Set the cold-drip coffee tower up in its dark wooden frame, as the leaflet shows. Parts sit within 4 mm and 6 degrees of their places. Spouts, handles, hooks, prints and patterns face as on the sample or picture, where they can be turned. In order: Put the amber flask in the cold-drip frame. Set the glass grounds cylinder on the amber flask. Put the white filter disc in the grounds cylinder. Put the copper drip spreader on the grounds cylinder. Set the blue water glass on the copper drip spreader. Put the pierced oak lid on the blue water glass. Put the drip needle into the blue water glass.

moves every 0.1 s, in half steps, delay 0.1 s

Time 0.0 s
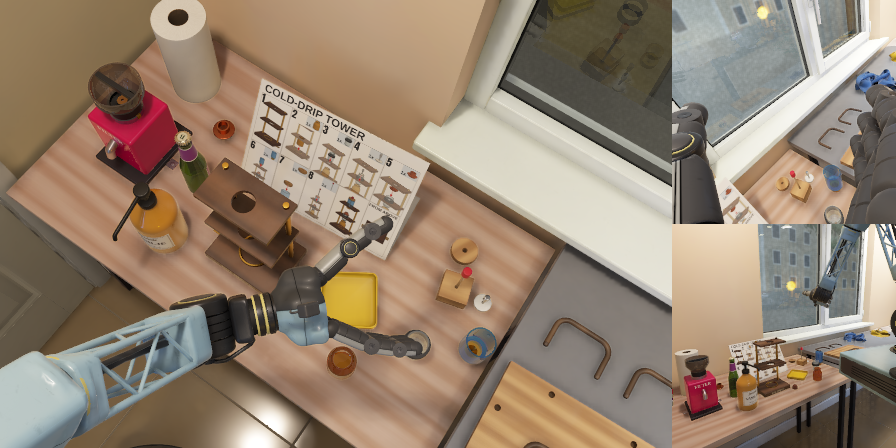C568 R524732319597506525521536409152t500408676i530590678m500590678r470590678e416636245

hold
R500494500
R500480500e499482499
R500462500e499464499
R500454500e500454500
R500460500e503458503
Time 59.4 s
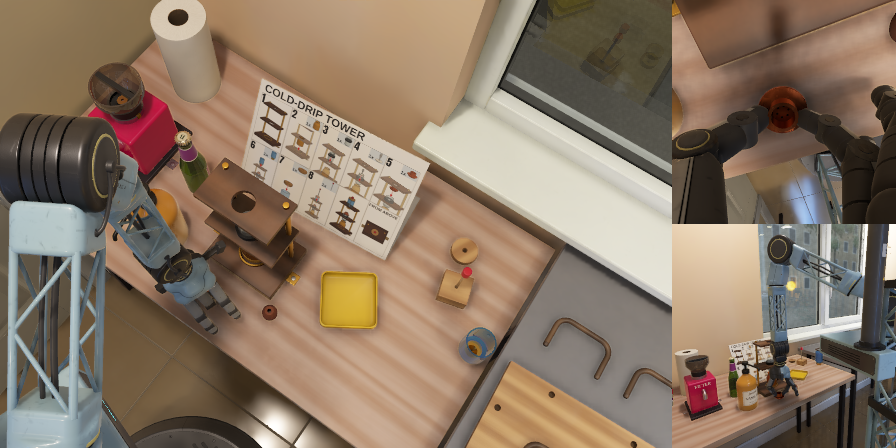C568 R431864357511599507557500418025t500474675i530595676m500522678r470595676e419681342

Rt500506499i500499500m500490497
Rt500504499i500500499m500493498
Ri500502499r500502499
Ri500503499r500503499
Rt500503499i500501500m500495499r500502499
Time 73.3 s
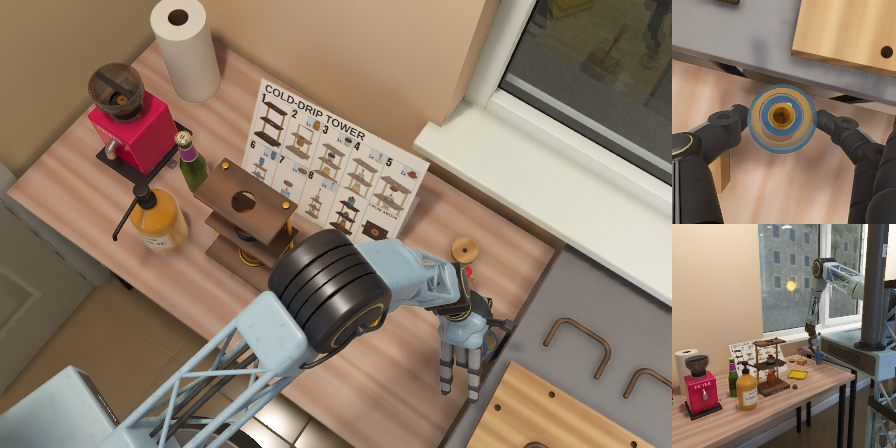C568 R584848323544588482462500408063t500455676i530619662m500541678r470622660e500690305

Rt500506499i500502498m500485498r500499500
Rt500509498i500497502m500478496r500495504
Rt500510498i500493506r500492506
Rt500513498i500493505m500481496r500492506
R500496500i500496503r500492506
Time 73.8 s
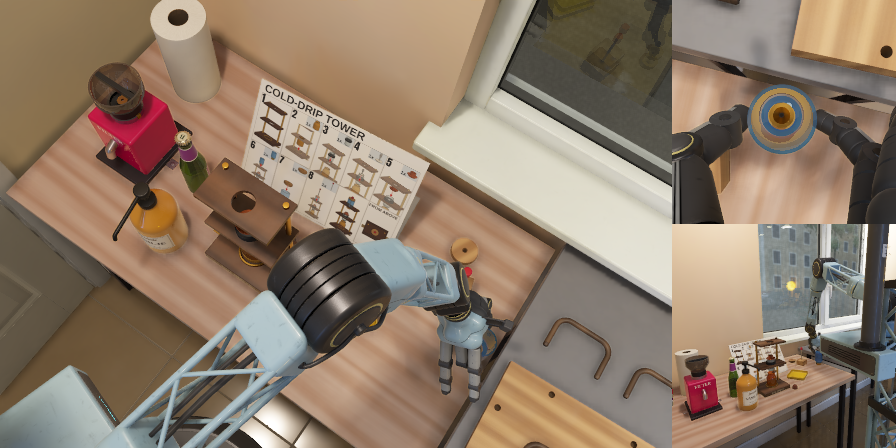C568 R584848323544588482462500408059t500455676i530614666m500538678r470618662e500690305

R500486500i500496502r500492505
R497474500i500495503r500492505
R486462506500496500500r500492505
R472454511500492500500i500494504r500492505
R460452520500490500500i500494503r500492505
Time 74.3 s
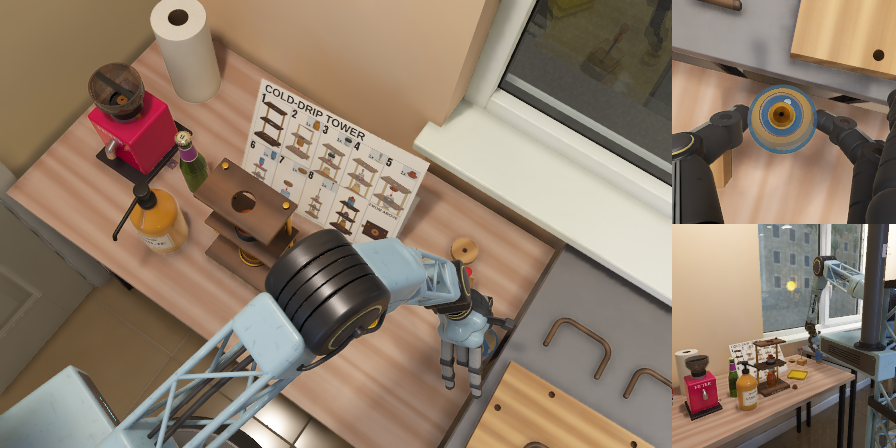C568 R583843323544588483463500407059t500456676i530607671m500539678r470605671e497684304

R455450519500490500500r500493504
R448448521500488500500
R442444524500484500500i500496502e448442501
R430436529500482500500e441436500
R423428533500480500500i500495502e436432492
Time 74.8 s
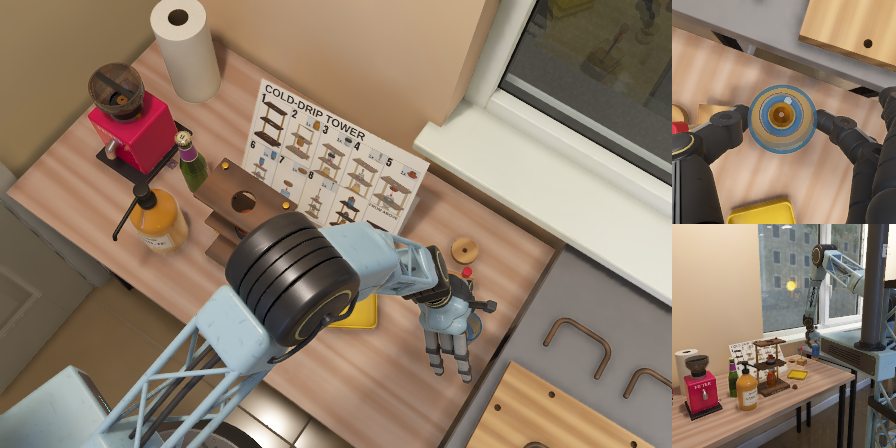C568 R570830329546588488475500403059t500456676i530600674m500539678r470597676e485670304

R419426535500480500500e434430484
R418426533499480501500e435432477
R416426535499480501500e438434471
R415426536499478501500
R415428533500478500500
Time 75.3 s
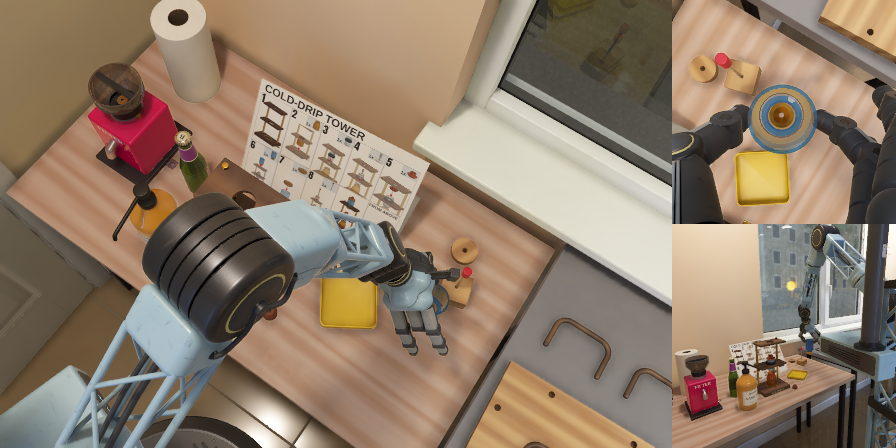C568 R549811338548588497493500400059t500456676i530595676m500539678r470597676e467652299

R416428535501478501500
R416428535500480503500
R415428536499478501500
R415428536500478500500
R413428538500478500500
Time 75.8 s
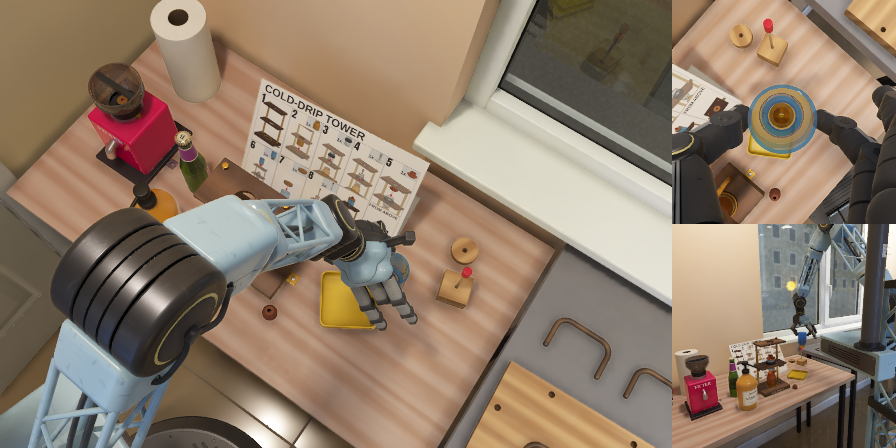C568 R529795347547588505510500401059t500456676i530595676m500539678r470597676e456641289

R415428536499478501500
R416430538500478503500
R415432539501476501500
R412434539501476501500
R412436539500476500500
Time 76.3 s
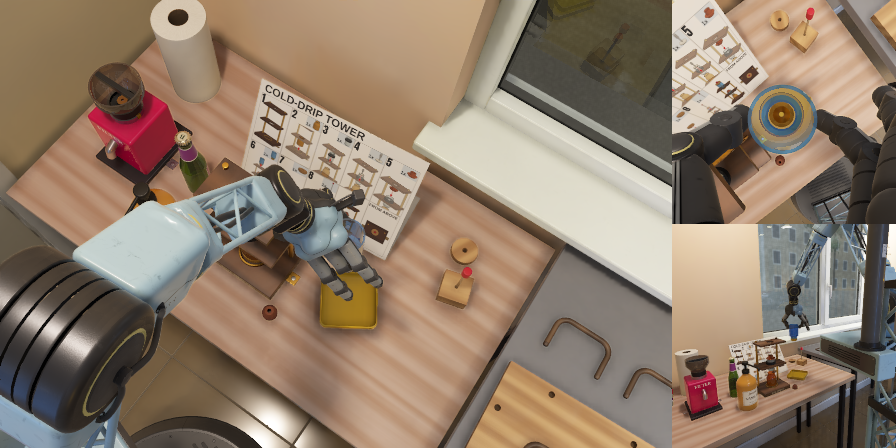C568 R507777356545588514530500405059t500456676i530595676m500539678r470597676e444630277

R412438539499474501500
R409440542499474501500
R408444543501474501500
R411456543501472501500e466488480
R415470542501472501500
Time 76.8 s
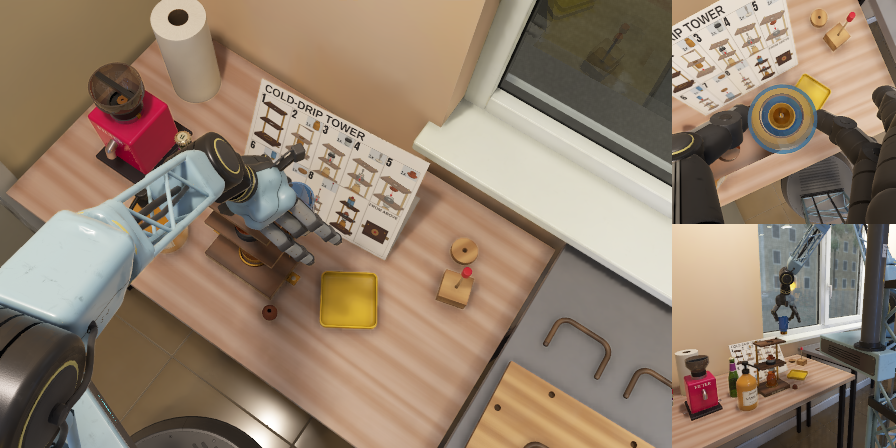C568 R484762367541588524551500414059t500456676i530595676m500539678r470597676e434625267

R422490540500472503500
R430506538500472500500
R442520532500476500500
R449528528501480501500
R466530517501486501500
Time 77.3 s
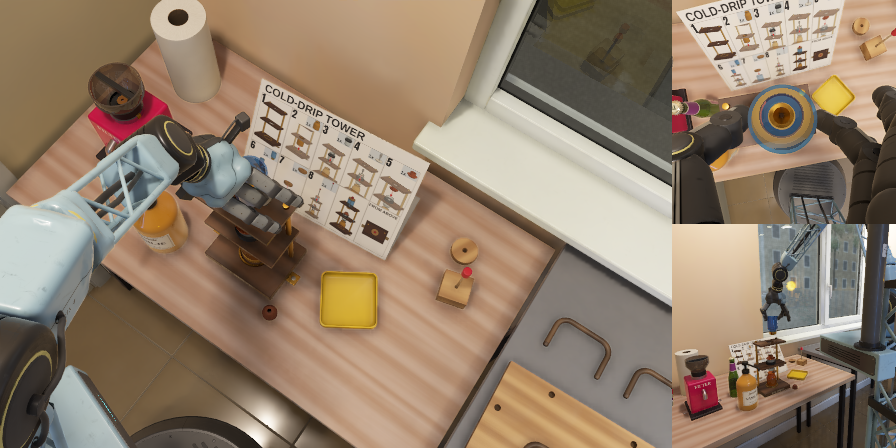C568 R463761378534588533571499429059t500456676i530595676m500539678r470597676e431625269

R483526508501492501500
R493516501
hold
hold
R501498499500498500500
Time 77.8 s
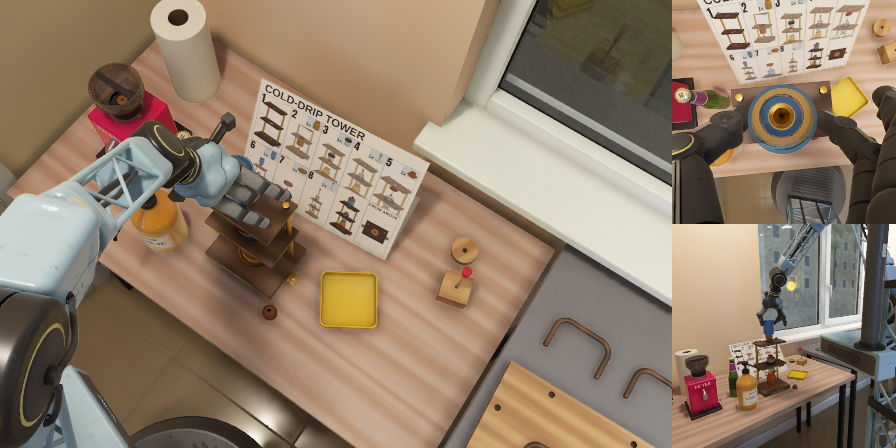C568 R459766380532588535574500433059t500456676i530595676m500539678r470597676e432626272

R501498499
R501498499500500500500
R499498499
R500508497499500501500
R500518497497500503500
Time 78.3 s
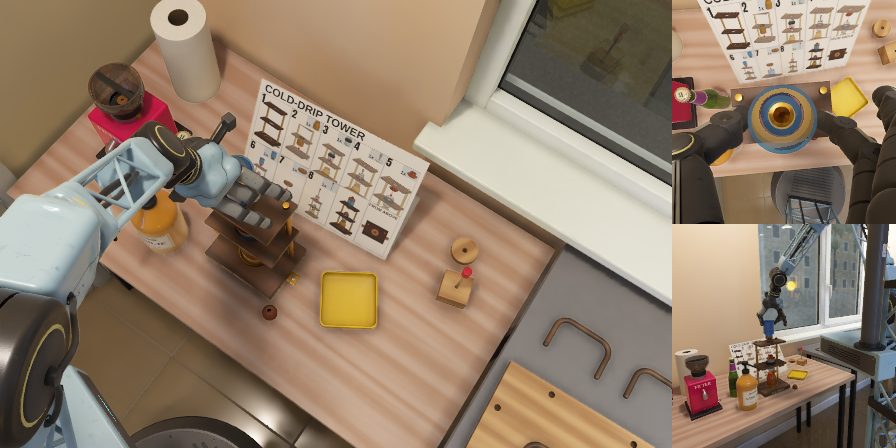C568 R459766380531588535575500434059t500456676i530595676m500539678r470597676e432626272

R501522496
R500520497
R497522497
R499526499
R500526500
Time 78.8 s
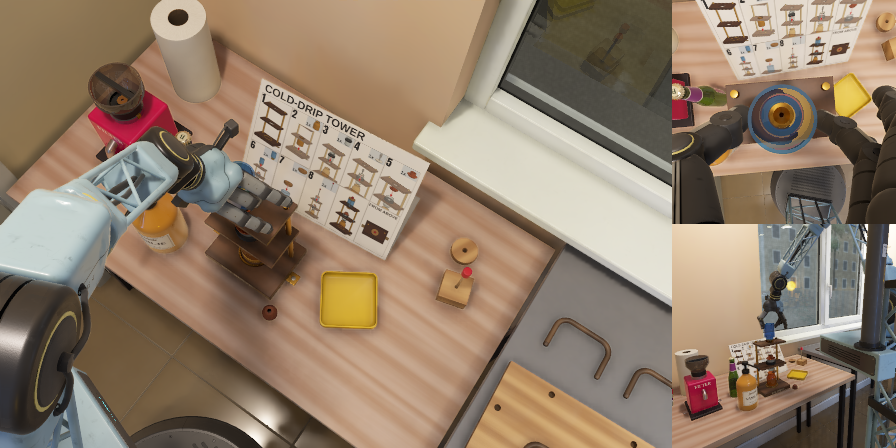C568 R459772379530589534575500434059t500456676i530595676m500539678r470597676e434628277

R500522500
R499518499
R499516499
R500508500
hold
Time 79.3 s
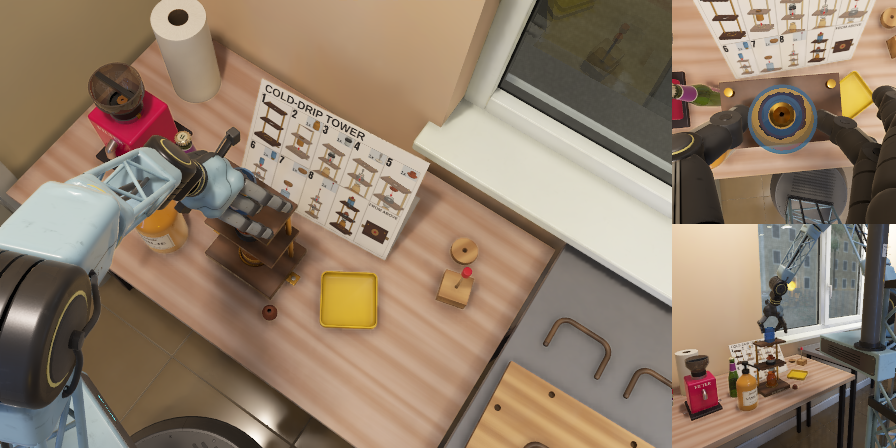C568 R459778379530589534575500434059t500456676i530595676m500539678r470597676e434630281

hold
hold
Rt500509499i500499500m500485497
Rt500503499m500495499
Rt500499500i500501500m500501500
Ri500501500
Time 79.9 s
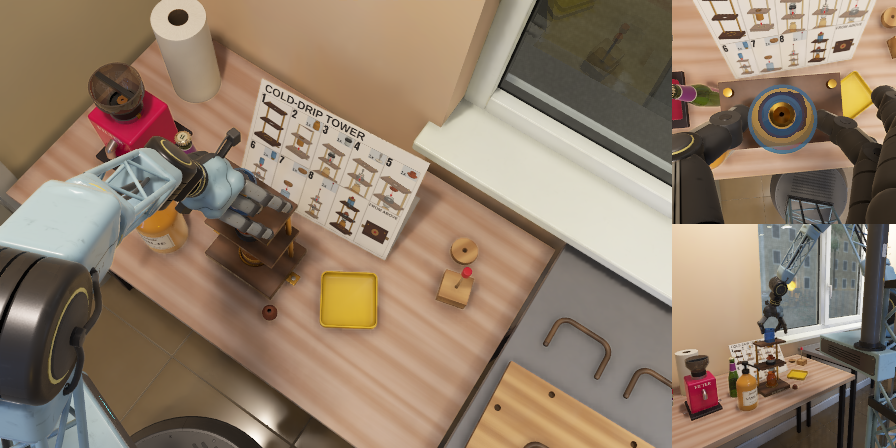C568 R459778379530589534575500434061t500455676i530595676m500540678r470597676e434630281

Rt500499500
Rt500499500m500501500
Rt500497500m500503500
R500498500t500493500i500509495m500509500r500509495
R500496500t500490500i500517491m500511500r500516491
R500490500t500493500i500520488r500516490
